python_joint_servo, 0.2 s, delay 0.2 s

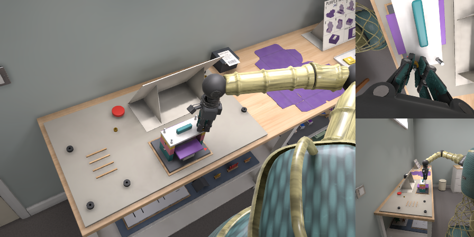R joints 123 74 51 129 -88 -79 1, 547 -365 167, 1 0 -100, 78 -63 1, 13. Torso joints 729. Base. Camera 130 248 1097, 43 -46 -78, -65 -76 10
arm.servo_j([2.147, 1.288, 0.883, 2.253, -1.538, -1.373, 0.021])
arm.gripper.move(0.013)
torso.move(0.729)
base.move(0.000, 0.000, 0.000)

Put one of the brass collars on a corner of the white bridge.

arm.servo_j([2.147, 1.284, 0.882, 2.252, -1.536, -1.379, 0.023])
arm.gripper.move(0.028)
